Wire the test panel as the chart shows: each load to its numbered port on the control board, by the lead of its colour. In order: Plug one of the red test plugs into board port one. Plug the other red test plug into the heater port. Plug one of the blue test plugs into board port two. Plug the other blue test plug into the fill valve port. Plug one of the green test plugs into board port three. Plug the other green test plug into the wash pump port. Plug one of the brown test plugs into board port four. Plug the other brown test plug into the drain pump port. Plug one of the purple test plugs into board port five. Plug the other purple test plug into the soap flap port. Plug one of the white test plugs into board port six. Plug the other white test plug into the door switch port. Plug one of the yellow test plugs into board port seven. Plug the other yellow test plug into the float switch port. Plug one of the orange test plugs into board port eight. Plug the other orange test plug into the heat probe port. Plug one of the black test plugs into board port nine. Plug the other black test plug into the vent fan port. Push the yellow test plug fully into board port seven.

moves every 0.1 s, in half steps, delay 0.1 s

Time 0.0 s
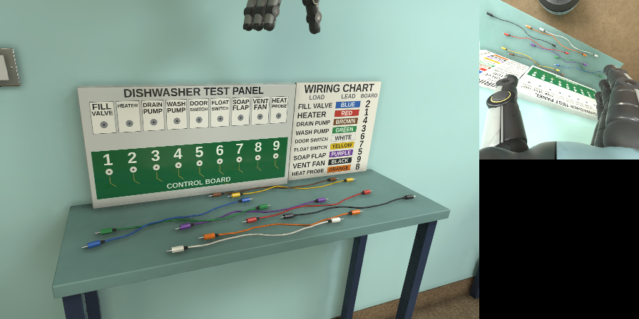C520 R525490445501600500425500434152t500408676i530590678m500590678r470590678e600363378

hold
Ri500503499r500503499
Ri500513494r500513494
Ri500520490r500520490
Ri500527483r500527483
Ri500521485r500521485
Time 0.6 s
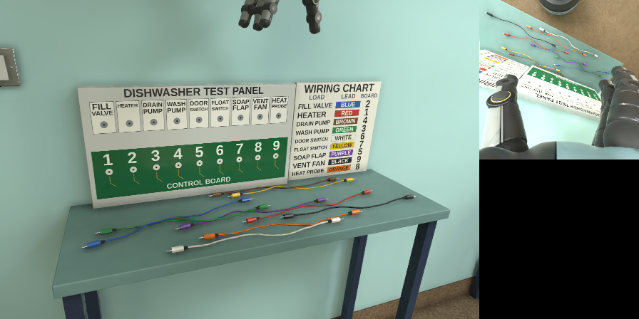C520 R525490445501600500425500434152t500407676i530611668m500590678r470611668e600363378

Ri500513490r500513490
Ri500507494r500507494
hold
hold
R500504500500498500500t500504500m500497500
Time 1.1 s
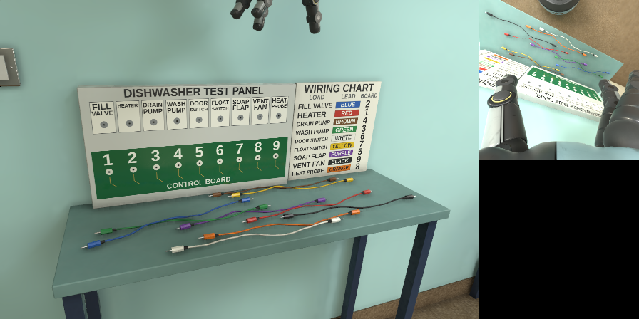C520 R525490445501600500425500434152t500407676i530624657m500590678r470624657e600363378

R499510498500496500500t500507500m500493500
R496524498501492502500t500510500m500490500
R493542497502488503500t500510499m500490499
R491566496502480506500t500509499m500490499
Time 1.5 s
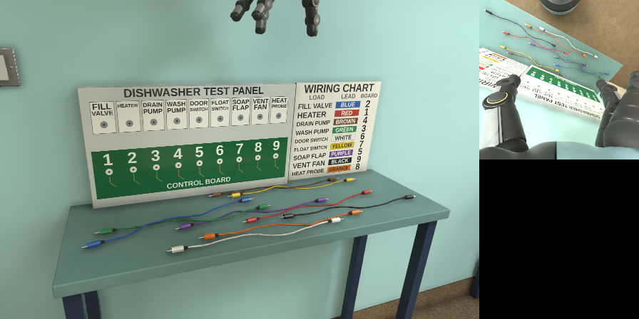C520 R525494445500600500428500431141t500416676i530625657m500581679r470625657e599364380

R486590497503470508500t500508500m500490500
R485610498504464510500t500507500m500490500
R482626495502458511500t500506500m500490500
R480636491502456511500t500507500m500489500
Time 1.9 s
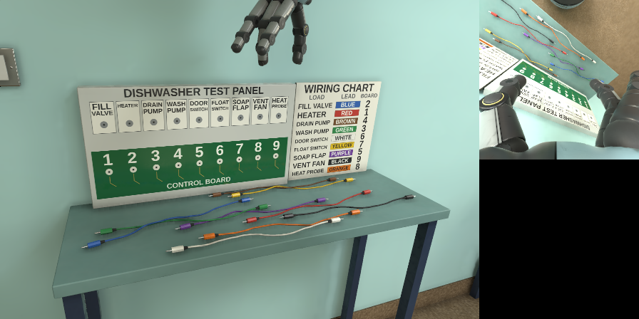C520 R521514444495600501445498417119t500426676i530625657m500568678r470625657e593370391

R479644492501454513500t500507500m500489500
R479640492500454514500t500508499m500489500e465568595
R481634493500456514500t500509500m500489500
R482626495500460512500t500509500m500489498
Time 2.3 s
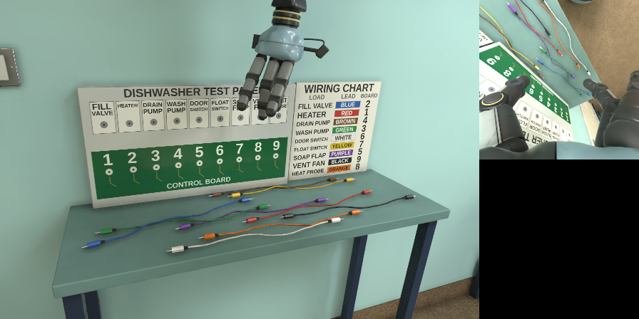C520 R517539442488599497472494404100t500433676i530625657m500556678r470625657e587380406

R484622493497462511500t500509500m500488492
R484618493497462511500t500509500m500489487
R485614495497464511500t500509500m500490485
R483610496496464509500t500509499m500491490
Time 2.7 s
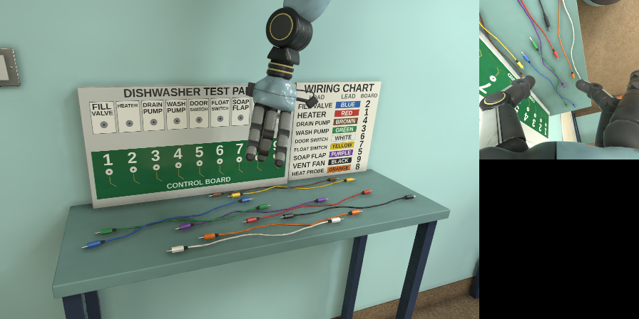C520 R513568440482598490505491401071t500444676i530625657m500538667r470625657e582403431

R485606495496466509500t500510494m500490495
R488600496495470508500t500511490m500490499
R490584495497476507500t500511486m500495500e496586550
R492564498499484506500t500510487m500495500e494564532
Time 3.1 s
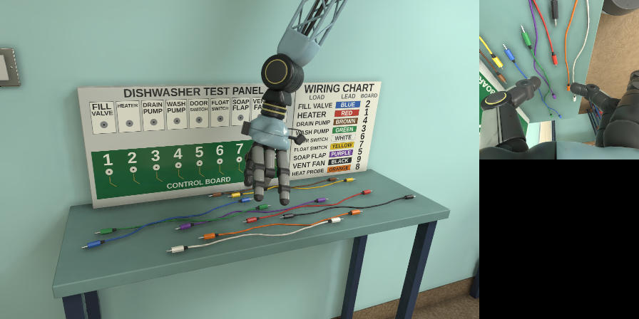C520 R510590439480596482529488405046t500457669i530625657m500527660r470625657e581424445

R496542498499492503500t500509491m500496500e496542519
R499524498499496503500t500508496e497524511
R500510500t500506499
R500504500500500500500t500505501
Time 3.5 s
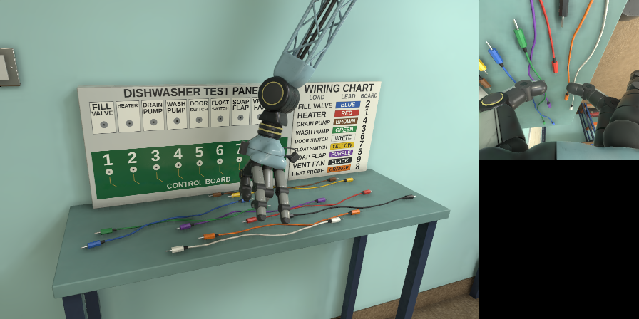C520 R509598438479596480535488407032t500468657i530625657m500523660r470625657e581430448

Rt500506501
Rt500503499i500498502m500495498r500498502
Rt500501500i500500501m500499500r500500501
R503504501499498503500t500503500m500498500
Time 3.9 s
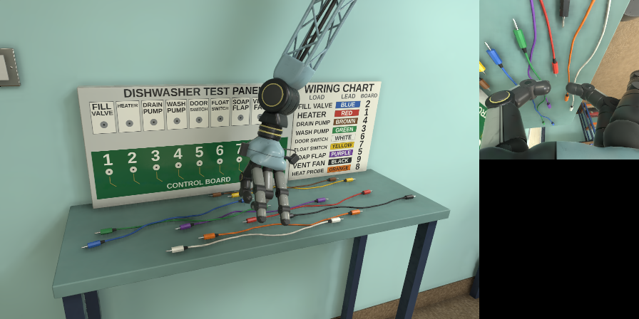C520 R509598438479596480535488407023t500474657i530624657m500520659r470624657e580431448

R506512501498496508500t500504501m500499501
R510522505496494517500t500505500
R515530509493492526500t500503498i500499500m500494497r500499500e597570560
R520538509492490529500t500501500i500501499m500499500r500501499e620592566
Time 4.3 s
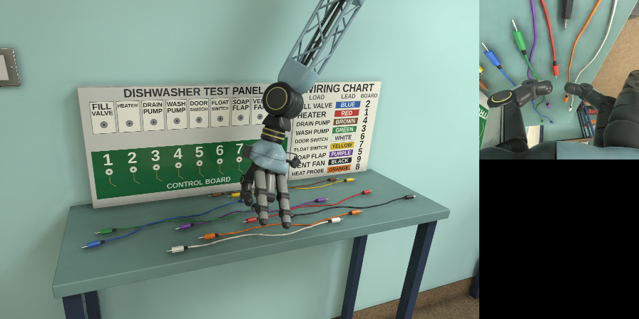C520 R510601439472593477539489409018t500478658i530623658m500519660r470623658e591439455

R516538507493490526500t500501500i500503497m500501500r500503497e624600559
R510534505494494520500e605594543
R505528504496498512500e563568524
R502520499m500501501e529542512
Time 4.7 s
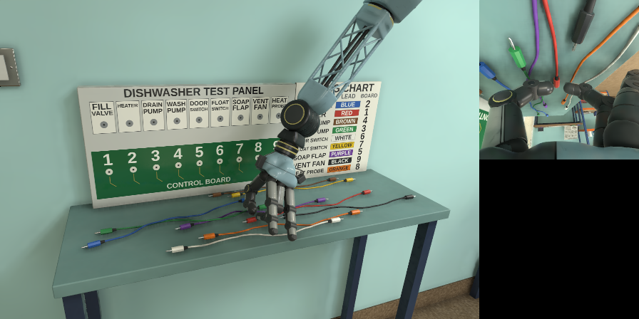C520 R512609440459586471546492412017t500479658i530622660m500518660r470622660e610457464

R501514497498500501500
R502512499
Rt500500501
hold
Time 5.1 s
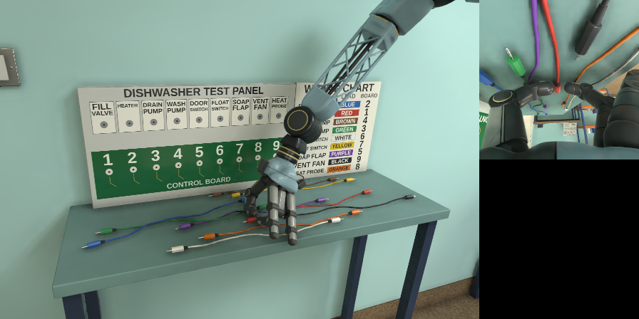C520 R512610440458586471546493412016t500480656i530622660m500519660r470622660e612459465

Rt500499503
hold
Rt500498503
Rt500498503
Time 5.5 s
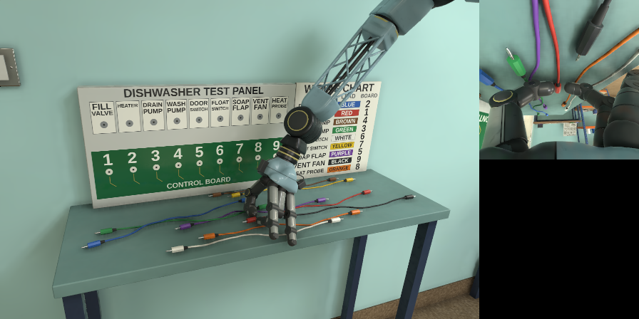C520 R512610440458586471546493412016t500480656i530622659m500519660r470622660e612459465

Rt500501502i500503497m500497500r500503497
Rt500503502m500495500e507516503
Rm500495500
Rt500503501m500495499
Rt500503501m500495499
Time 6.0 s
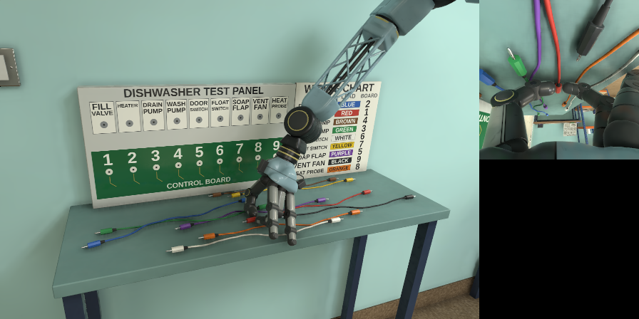C520 R512610441458586471546493412009t500483657i530622660m500515660r470621660e613459465

Rt500499501m500497499
Rt500501500i500501499m500494497r500502498
Rt500502500i500499500m500493497r500500499
Rt500503500i500499501m500493497r500499500
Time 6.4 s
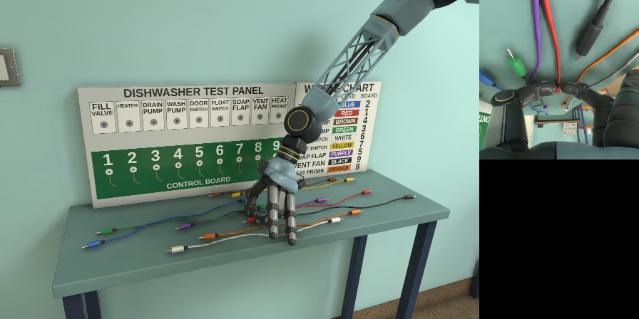C520 R512610441458586471546493412006t500483656i530621660m500512660r470620661e613459465

Rt500504499i500498501m500493496r500499500
Ri500498501m500492496
Rt500505499i500498502m500491495r500503498
Ri500493505m500490495
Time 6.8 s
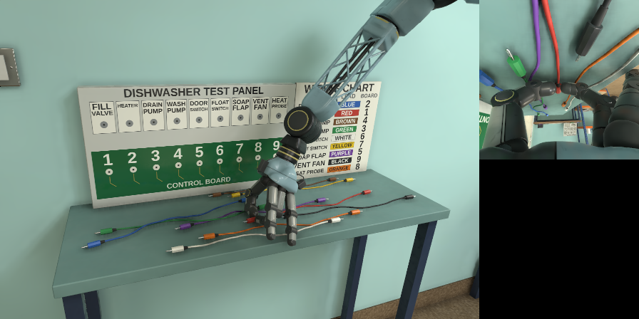C520 R512610440458586471546492412006t500483656i530620661m500512660r470614666e613460465

hold
R501506497t500506498i500494504m500489494r500502499
R501502497t500507497i500492506m500488493e508506502
R501492497e513500501
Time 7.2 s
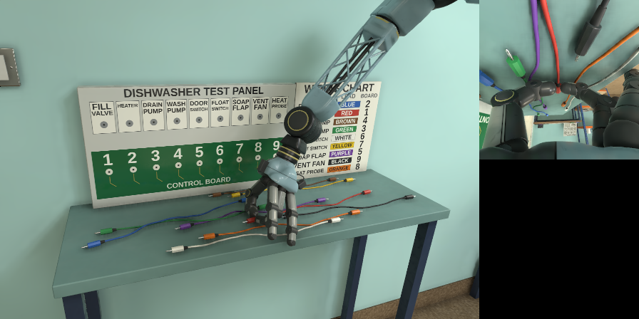C520 R512610440458586470546492412006t500483656i530618662m500512660r470616664e613460465

R500480500t500508497m500486492r500497502e512490500
R498464501i500493505r500496503e510474496
R499450498t500509496i500494504m500485491r500495503e513462494
R501448497i500494503m500484491r500494504
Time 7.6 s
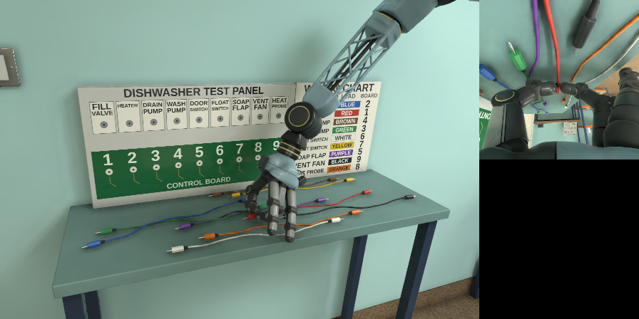C520 R512605440458586470546492412006t500483657i530610668m500512660r470614666e615455465

R500468500t500508496i500493504m500487492r500492505
R500492500i500492504r500492505
Ri500492504r500492505
Ri500493504r500493504
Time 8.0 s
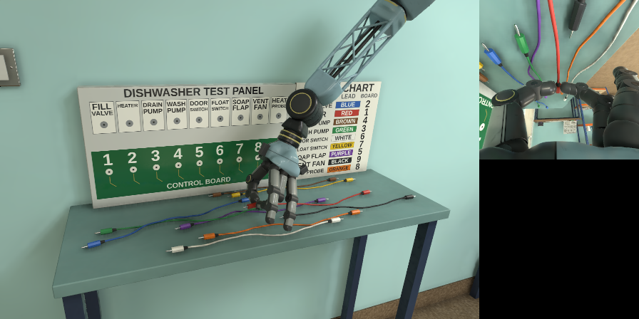C520 R512599440458586470546492412005t500483657i530602673m500512660r470605672e617452464

Ri500495503
R497498499500502500500
R491498501500504500500
R480496498499510498500i500499500m500487492r500498501
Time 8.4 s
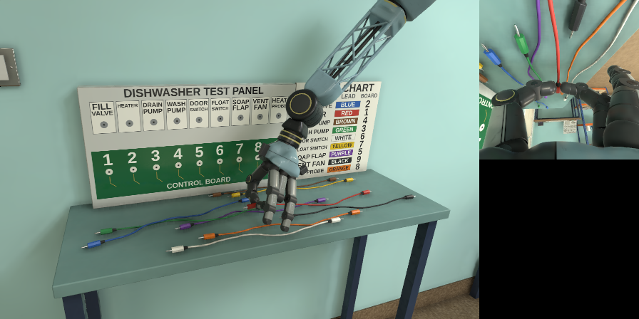C520 R512599440458586470545491411005t500483657i530596676m500512660r470599675e616451464

R465492496499518498500
R446488496498530497500m500486492
R426484495498540497500t500510495m500483490
R413480493498546497500t500512493m500480487r500499500
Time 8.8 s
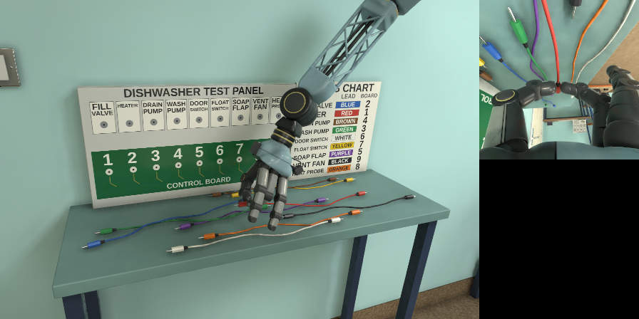C520 R503597440455586476530489405005t500483657i530595676m500512661r470598675e601444460

R410478493496546498500t500514492m500477485
R416478494496546498500t500516491m500475483r500499500
R419480495496544498500t500516490m500474481r500498501
R418480493497544499500t500517489m500473480
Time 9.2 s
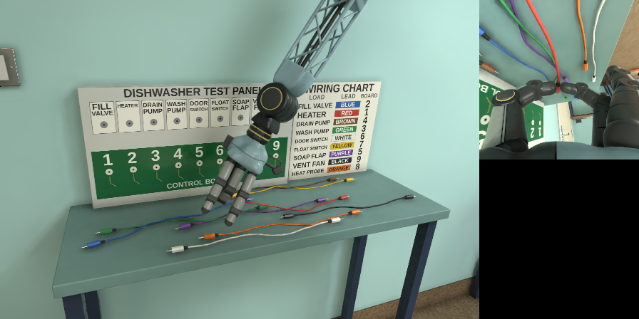C520 R485593439451587489496485401005t500484658i530595676m500512661r470596676e577434448

R418482493497544499500
R420482494497542499500
R423480494497542499500
R423482494497540499500
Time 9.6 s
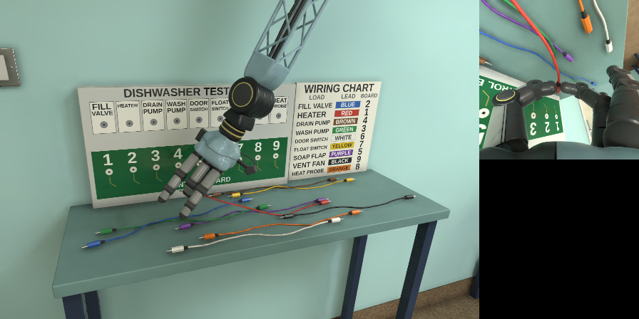C520 R468590437450587501466482408005t500484658i530595676m500512661r470595677e556428432

R425482493497540499500
R430484494497538499500
R433484495497536499500
R436486496497534499500
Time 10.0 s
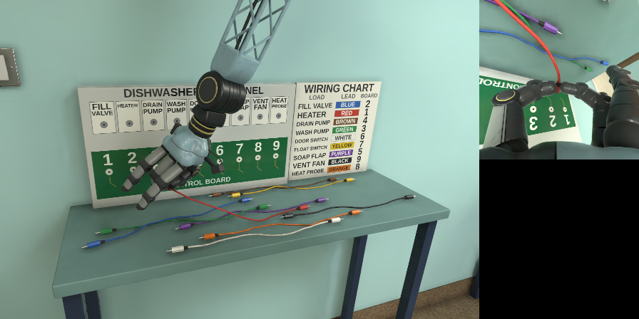C520 R453587437453587512441479422005t500484658i530595676m500512661r470595677e539425413

R434486497498534501500
R431490499498534501500
R428492503498534501500
R425496509498530501500
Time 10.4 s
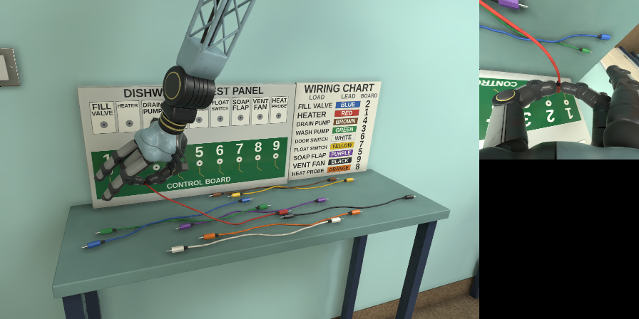C520 R441585436456587520426477437005t500484658i530595676m500512661r470595677e528426398

R426502518500526500500
R435508524500520500500
R448512523
R467512523
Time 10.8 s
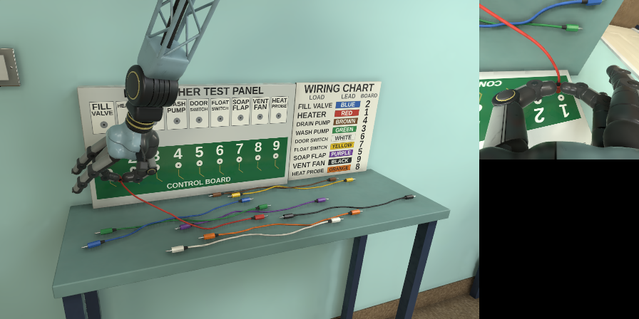C520 R424585441460588527415476454005t500484658i530595676m500512661r470595677e514438378

R483510518t500516490i500499500m500474482r500499500
R494506509t500515491i500499501m500476484
R498502504t500511493i500496502m500481488r500497501
Rt500509495m500486492r500497501
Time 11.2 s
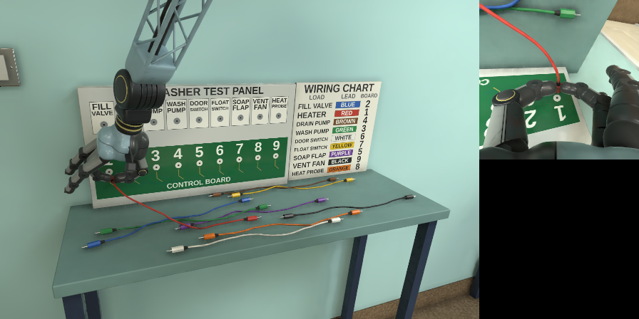C520 R420587443460588528415476454005t500484658i530594677m500512661r470593677e513442378

Ri500499500r500499500
Ri500501499r500501499
R501498502501502502500
R500496507503502501500
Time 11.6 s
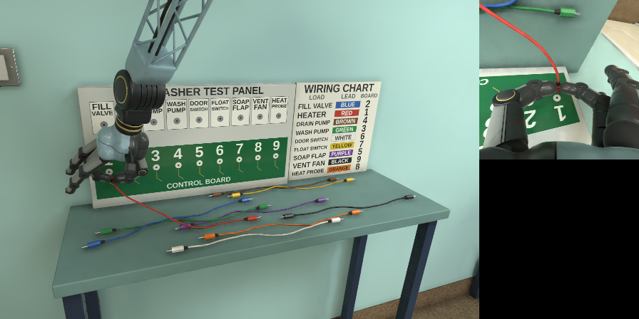C520 R420587444460587528415476454005t500484658i530592677m500512661r470592677e513442378

R497496511503502501500i500502499r500502500
R497496514503502501500
R498498515
R496500512503500501500
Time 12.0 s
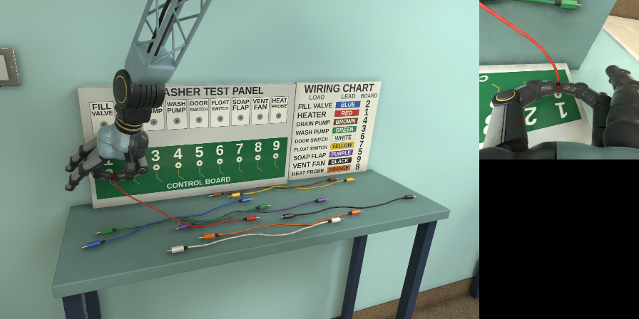C520 R420586446460587530414476455005t500484658i530594676m500512661r470595677e512443377

R495502510
R495502508
R495498508
R494498509
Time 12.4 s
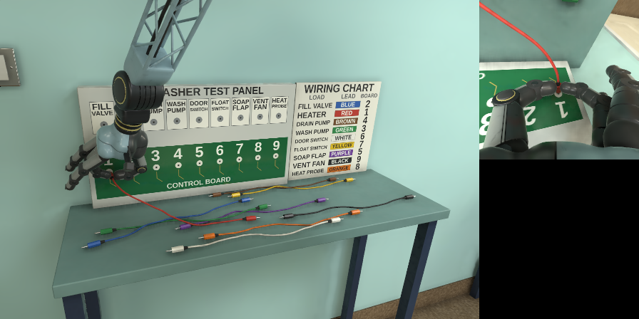C520 R418586448460586531414477454005t500484658i530594676m500512661r470595677e512444378

R491498508t500510493m500484490
R489496509t500512492m500481488
R492496510t500514491m500479486
R494498509t500515490m500476484
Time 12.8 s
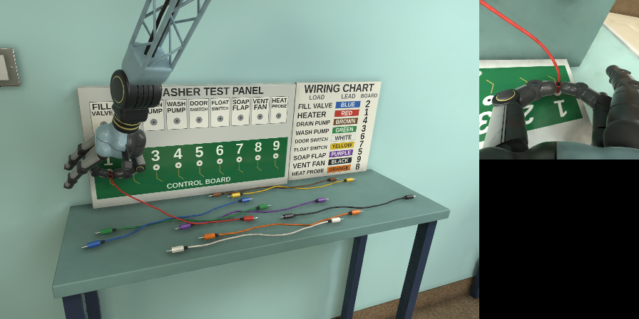C520 R417586449460586531414477454005t500484658i530594676m500512661r470595677e511445378

R495498510t500517489m500474482
Rm500473481
hold
hold
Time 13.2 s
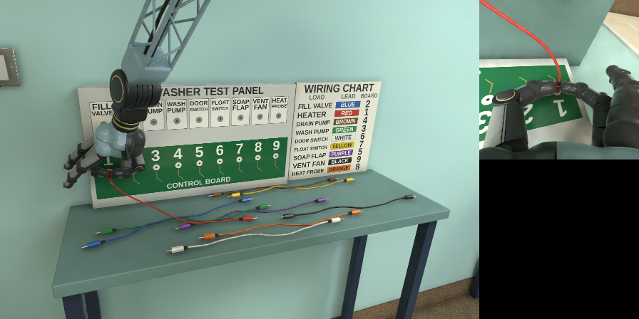C520 R417586449460586531414477455005t500484658i530594676m500512661r470595677e511446378

R496498505t500510494m500484491
R498498504t500501499m500498499
R499500498t500499500m500501500
R502502492501498502500
R504508481503500501500t500498500m500501500
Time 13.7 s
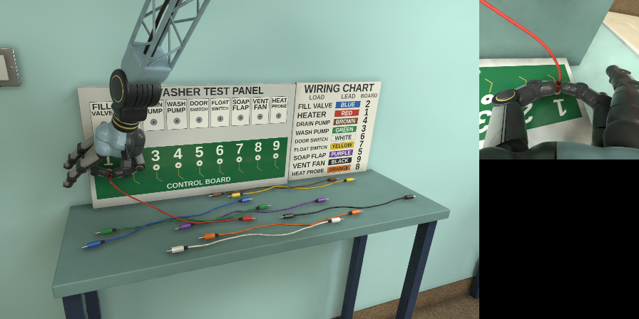C520 R417586449460586531414477454006t500483658i530594676m500512661r470595677e511445378

R505510478504500502500t500502500i500531481m500497499r500530480
R502512477504500502500t500506500m500494499
R503510489t500503499i500522485m500495497r500522484
R500506496t500509495i500503497m500486491r500502498
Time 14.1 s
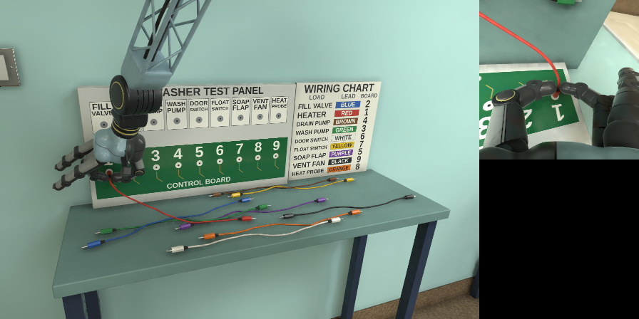C520 R417588445459585533415476454001t500485658i530621660m500509661r470620661e510445375

R500502500t500515491i500495504m500477484r500494505
R499498503t500515491i500492506m500477484r500493506
R500496504t500512493i500492506m500482488r500492506
R499494506t500509495i500492506m500485491r500492505
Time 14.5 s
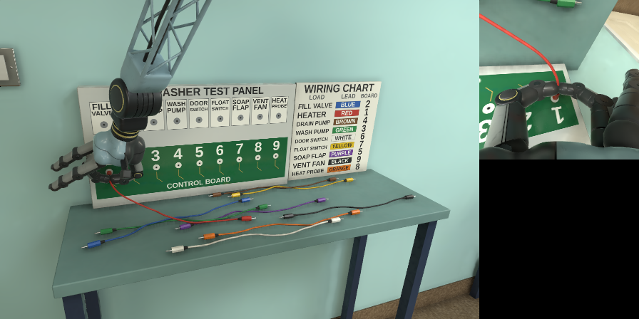C520 R417588445459585533414476454000t500488656i530617663m500506658r470616664e510446375

R499496510t500507496i500492505m500488493r500492505
R497496514t500505498i500493505m500491496r500494504
R496494519t500503499i500497502m500495498r500498502
R496494524t500502500i500502498m500497499r500503499
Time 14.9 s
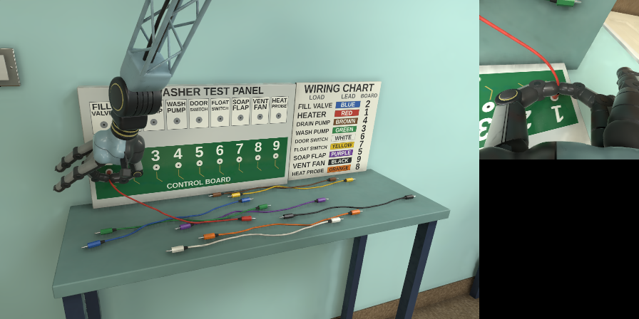C520 R417588445459585533415476454000t500488657i530608670m500506659r470607669e510446375

R495494527i500506496r500506496
R495494527i500507495r500506496
R497496521
Ri500503498r500504497
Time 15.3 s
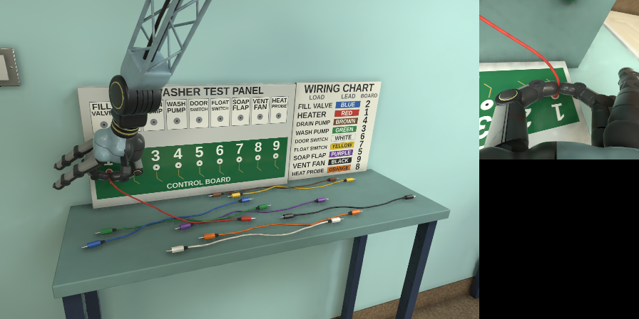C520 R417587447459585533414477454000t500487657i530613666m500509659r470613666e511446376

Rt500503499m500493498r500502499
R497496518
R497498514t500504498i500499501m500492496r500498501
R498500504i500498501m500491496r500502499
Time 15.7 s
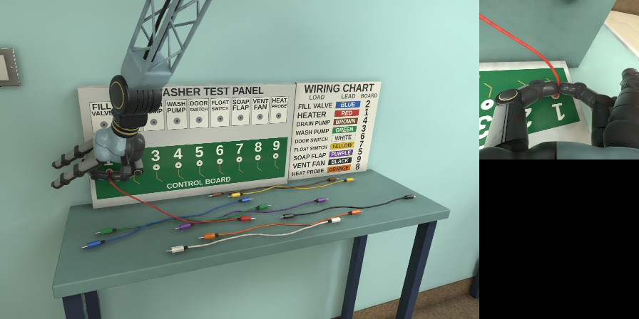C520 R417587447459585533414477454000t500487657i530616664m500509660r470617664e511446376

R500502500t500505498i500497502m500490496r500501499
R500502500m500490495r500497502
R501500502t500503498i500501500m500493496r500497502
R503498501t500497499i500506496m500502498r500503498
